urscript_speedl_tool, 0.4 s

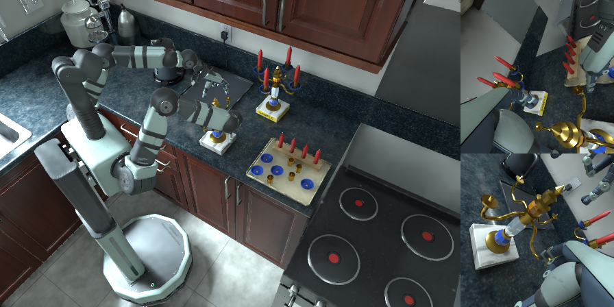R -9 1007 910, 0 100 0, 6 0 100, 61, tips 13 -11 103, 13 88 104, 5 37 62, -9 34 55. L -75 903 1034, -2 100 -5, -95 -3 -30, 81, tips 12 10 103, 20 -88 104, 5 -90 105, -8 -33 55. Base. Camera 1212, -1 78 62, 100 1 0

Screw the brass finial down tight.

speedl(in_tool([0.000, 0.000, 0.000, 0.00, 0.00, 0.00]), a=5) # right
rq_move(63) # right
set_thumb([0.000, 0.000, 0.000]) # right
set_index([0.000, 0.000, 0.000]) # right
set_middle([0.000, 0.000, 0.000]) # right
set_ring([0.000, 0.000, 0.000]) # right
speedl(in_tool([0.000, 0.001, 0.011, -0.01, 0.00, 0.04]), a=5) # left
rq_move(49) # left
set_thumb([0.000, -0.032, 0.002]) # left
set_index([0.000, 0.031, 0.003]) # left
set_middle([0.000, 0.021, 0.001]) # left
set_ring([0.000, 0.000, 0.000]) # left
set_base([0.000, 0.000, 0.000])
